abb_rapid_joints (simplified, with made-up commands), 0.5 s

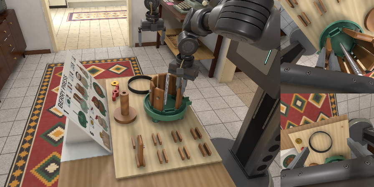R joints 129 42 -123 111 -76 25 63, 485 -333 233, 0 0 -100, -100 0 0, 110. L joints 115 2 -109 108 -64 19 62, 437 14 166, -2 -2 -100, 71 -70 0, 11. Torso joints 651. Base. Camera 741 681 672, -15 -79 -60, -98 19 1
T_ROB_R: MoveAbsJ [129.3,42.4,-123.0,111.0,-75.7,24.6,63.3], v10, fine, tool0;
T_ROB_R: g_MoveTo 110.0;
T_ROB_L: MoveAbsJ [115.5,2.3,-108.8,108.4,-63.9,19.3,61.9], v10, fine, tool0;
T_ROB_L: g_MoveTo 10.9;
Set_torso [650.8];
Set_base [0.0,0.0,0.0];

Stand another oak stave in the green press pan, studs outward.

T_ROB_R: MoveAbsJ [129.3,42.4,-123.0,110.9,-75.7,24.6,63.2], v10, fine, tool0;
T_ROB_L: MoveAbsJ [115.2,1.1,-109.1,108.8,-64.4,18.0,62.9], v20, fine, tool0;
T_ROB_L: g_MoveTo 0.0;
